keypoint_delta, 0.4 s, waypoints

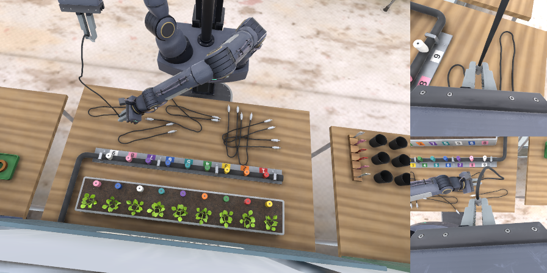R -332 635 575, -1 92 -39, -100 0 2, 10. L -332 1039 471, -72 69 -9, -13 -1 99, 10. Base. Camera 1957, 4 94 35, 100 -5 0

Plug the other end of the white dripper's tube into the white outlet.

R539606404490473453510473453 L448495403513491406528491433 B500500500
